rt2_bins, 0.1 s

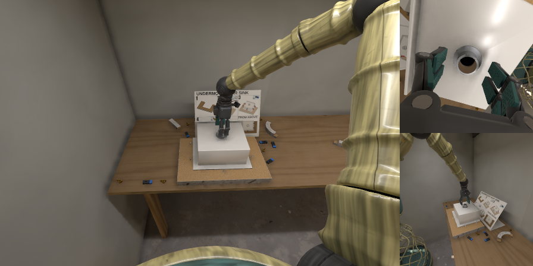R 739 -356 1046, 1 0 -100, -98 22 -1, 75. Base. Head -19 41. Camera 130 -28 1609, 71 -24 -66, -32 -95 0

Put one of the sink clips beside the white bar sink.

0 138 136 138 129 128 163 153 128 128 128 128 128
